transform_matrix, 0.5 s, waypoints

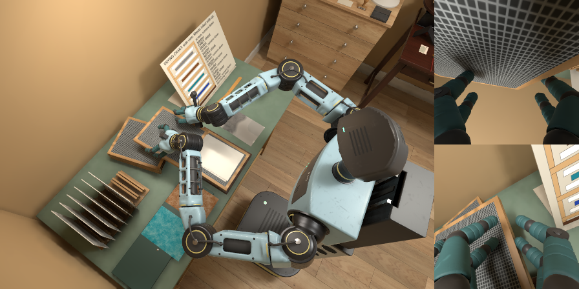R 666 -33 967, 79 0 -61, -30 -87 -38, 24, tips 18 -20 131, 19 20 131, -19 20 131, -19 -20 131. L 668 122 968, 74 1 -67, -14 98 -14, 90, tips 19 53 130, 19 -53 131, -19 -53 131, -19 53 131. Base. Camera 256 411 1853, 20 -41 -89, -85 -52 4
right matrix: 0.535 -0.298 0.791 0.666 -0.486 -0.874 0.000 -0.033 0.691 -0.384 -0.612 0.967; gripper: 0.024; thumb: 0.018 -0.020 0.131; index: 0.019 0.020 0.131; middle: -0.019 0.020 0.131; ring: -0.019 -0.020 0.131
left matrix: -0.657 -0.136 0.742 0.668 -0.194 0.981 0.008 0.122 -0.729 -0.139 -0.671 0.968; gripper: 0.090; thumb: 0.019 0.053 0.130; index: 0.019 -0.053 0.131; middle: -0.019 -0.053 0.131; ring: -0.019 0.053 0.131
base: 0.000 0.000 0.000

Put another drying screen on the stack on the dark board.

right matrix: 0.536 -0.297 0.790 0.666 -0.490 -0.872 0.004 -0.030 0.688 -0.389 -0.613 0.967; middle: -0.019 0.009 0.126; ring: -0.019 -0.019 0.131
left matrix: -0.657 -0.136 0.741 0.668 -0.199 0.980 0.004 0.120 -0.727 -0.144 -0.671 0.968; gripper: 0.075; thumb: 0.018 0.045 0.133; index: 0.019 -0.053 0.132
base: -0.005 -0.005 -0.008
